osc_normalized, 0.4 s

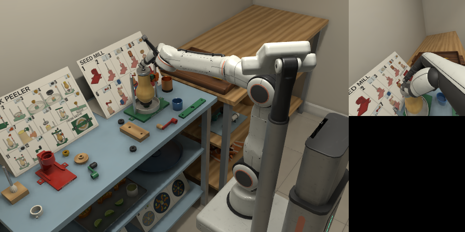R 698 -116 258, 78 12 -61, 20 -98 6, 0, tips 22 51 177, 23 76 179, 9 64 89, -14 61 80, -31 59 72. Base. Camera -325 853 985, 53 -60 -59, -77 -64 -4

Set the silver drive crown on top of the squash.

[-0.002, 0.003, -0.068, 0.003, 0.014, 0.000, 1.00, 0.000, 0.000, 0.000, 0.000, 0.000, 0.000, 0.000, 0.000, 0.000, 0.000, 0.000, 0.000, 0.000, 0.000, 0.000, 0.000, 0.000, 0.000]
